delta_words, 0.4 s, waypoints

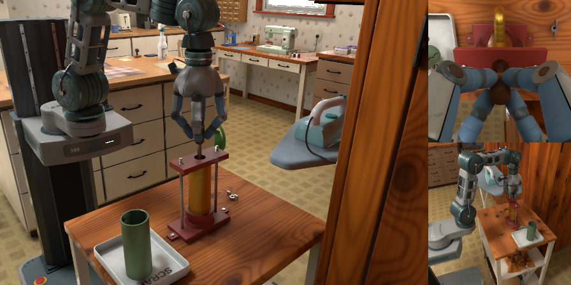R -31 301 755, 0 100 0, 100 0 -6, 17, tips 0 -17 157, 18 0 157, 0 19 157, -18 0 156. Camera 564, 1 40 92, 100 -2 0

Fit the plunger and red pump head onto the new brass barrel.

R down 17 near 2 tipaway 0t500498500i502500500m500502500r498500500
